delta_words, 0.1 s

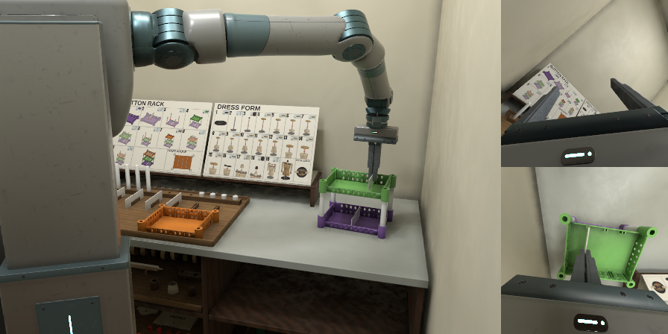R 392 454 1415, 0 100 0, -91 0 42, 2. L -585 277 1451, 37 -37 85, 38 -78 -50, 128. Base. Camera 624, 0 28 96, 100 0 0

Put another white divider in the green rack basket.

R right 1 down 5 tipaway 0 close 1 L right 0 B500500500
